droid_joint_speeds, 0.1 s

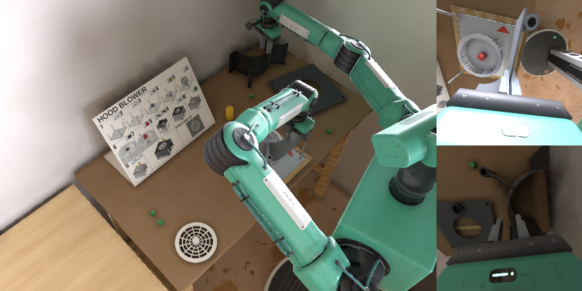R joints 79 46 -65 41 -108 95 103, 726 -597 146, 0 0 -100, 94 -35 0, 29. L joints 117 -9 -106 97 116 -69 -5, 402 -179 215, 1 0 -100, -98 21 -1, 3. Torso joints 615. Base. Camera 171 607 1277, 32 -48 -81, -84 -55 0

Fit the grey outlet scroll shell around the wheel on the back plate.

[0.00, 0.00, 0.00, -0.01, 0.00, 0.00, 0.00, 0.74, -0.07, -0.03, -0.06, 0.02, -0.08, 0.07, 0.04, 1.00, -0.001, 0.000, 0.000, 0.00]
